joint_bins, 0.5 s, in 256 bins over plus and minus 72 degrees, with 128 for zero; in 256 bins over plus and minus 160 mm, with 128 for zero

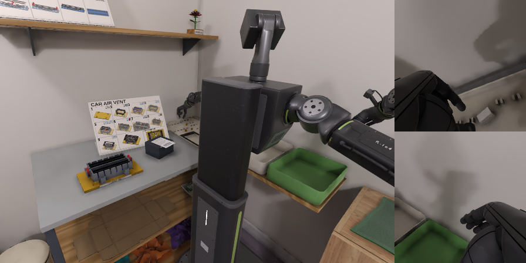R joints -40 68 66 140 106 -73 35, 325 -267 308, -11 51 -85, 98 18 -2, 81, tips 13 -10 103, 18 89 104, 3 90 105, -11 90 102, -24 88 86. L joints 77 29 111 63 -108 -34 33, 296 765 61, -3 7 -100, 39 -92 -8, 10, tips 12 -23 104, 13 -55 105, 5 -37 63, -8 -34 56, -18 -33 50. Torso joints 732. Base. Camera -606 -403 578, 62 68 -40, 75 -66 4

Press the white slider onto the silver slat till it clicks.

128 128 128 128 128 128 128 255 128 128 128 128 128 128 128 128 128 128 128 128 128 128 128 127 130 130 125 125 129 130 32 128 128 128 128 128 128 128 128 128 128 128 128 128 128 128 128 128 128 128
